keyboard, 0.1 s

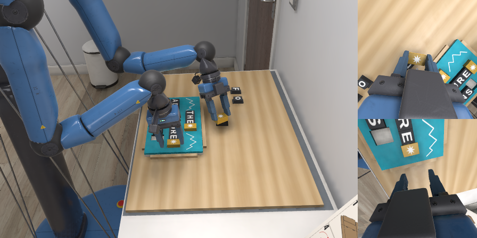R -65 715 839, 17 98 5, 99 -17 -1, 54. L 104 728 983, 22 90 -39, -88 1 -47, 43. Base. Camera 1590, -3 60 80, 100 6 0

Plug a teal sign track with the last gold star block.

R> r4 s7 l1 L> a27 s5 e3 x8
